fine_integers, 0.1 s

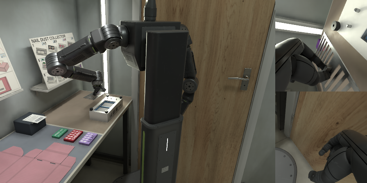R 124 -212 525, -13 22 -97, 89 -41 -22, 22, tips 12 15 104, 13 64 105, 5 37 62, -9 34 55, -18 33 49. L 426 198 863, 40 34 -85, -68 73 -2, 0, tips 12 -31 105, 14 -46 105, 5 -38 54, -8 -36 47, -18 -35 43. Base. Camera -882 588 1400, 81 -46 -36, -48 -88 2
12418,-21237,52545,-24363,-15352,-88,2238,1239,1526,10424,1253,6372,10548,542,3675,6196,-866,3394,5524,-1850,3350,4926,42608,19764,86312,-9645,24258,2399,0,1232,-3050,10463,1350,-4633,10550,517,-3811,5354,-849,-3611,4748,-1846,-3495,4313,0,0,0

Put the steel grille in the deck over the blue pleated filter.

12412,-21226,52543,-24358,-15353,-87,2241,1229,1525,10424,1245,6380,10549,542,3614,6185,-868,3397,5538,-1800,3355,4874,36218,18635,86122,-9480,24033,2359,0,1431,-4314,9953,1544,-3374,10065,517,-3808,5265,-905,-3660,4712,-1831,-3540,4277,-2,0,0
